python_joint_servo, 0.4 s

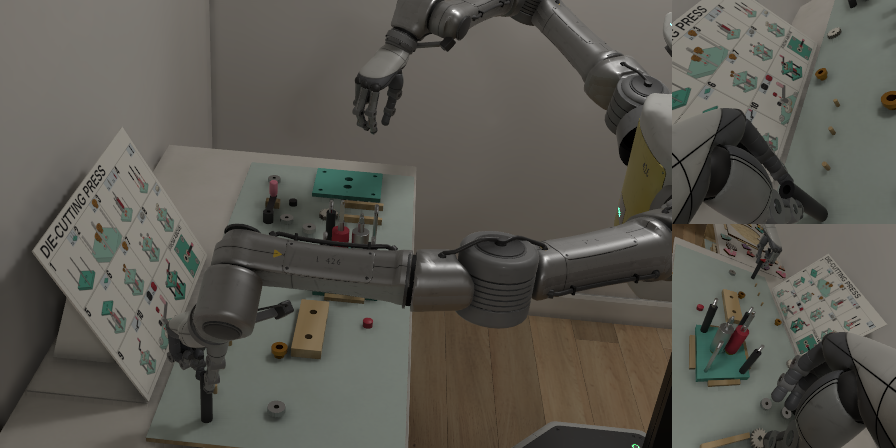R joints 93 81 -73 121 102 -54 13, 595 -206 233, 1 0 -100, 64 77 0, 29, tips 15 28 135, 25 73 136, 7 74 135, -11 44 71. L joints 82 55 -75 40 125 -67 -54, 804 434 92, -1 0 -100, -64 77 0, 5, tips 16 -35 135, 17 -65 137, 7 -47 80, -11 -43 71. Torso joints 589. Base. Camera 561 1412 958, 6 -86 -51, -99 -10 5
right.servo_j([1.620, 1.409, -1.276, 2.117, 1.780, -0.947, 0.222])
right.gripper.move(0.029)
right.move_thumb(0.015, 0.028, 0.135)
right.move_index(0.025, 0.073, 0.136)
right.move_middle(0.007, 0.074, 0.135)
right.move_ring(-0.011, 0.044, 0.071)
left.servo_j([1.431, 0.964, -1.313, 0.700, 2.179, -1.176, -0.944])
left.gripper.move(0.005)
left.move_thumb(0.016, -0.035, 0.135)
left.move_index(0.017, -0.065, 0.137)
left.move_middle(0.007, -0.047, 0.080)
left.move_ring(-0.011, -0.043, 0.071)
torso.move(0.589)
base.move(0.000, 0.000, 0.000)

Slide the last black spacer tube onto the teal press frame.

right.move_thumb(0.014, 0.028, 0.135)
right.move_middle(0.007, 0.073, 0.135)
left.servo_j([1.442, 0.967, -1.310, 0.699, 2.174, -1.188, -0.937])
left.gripper.move(0.000)
left.move_thumb(0.017, -0.049, 0.129)
left.move_index(0.019, -0.050, 0.131)
left.move_middle(0.007, -0.047, 0.076)
left.move_ring(-0.011, -0.043, 0.068)
